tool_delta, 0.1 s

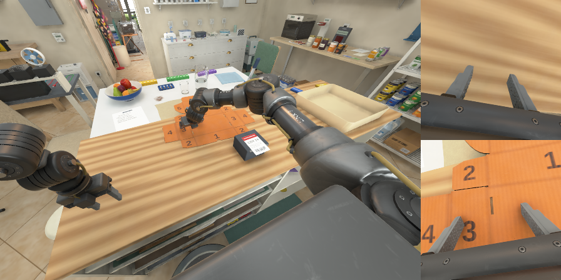R -121 529 641, -27 78 56, 90 0 43, 100. L -348 485 180, 8 100 3, 91 -8 41, 60. Base. Head -24 46. Camera 547, 0 72 70, 100 0 0

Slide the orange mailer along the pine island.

R496466508501499498501 L502500501500500500500 B500500500
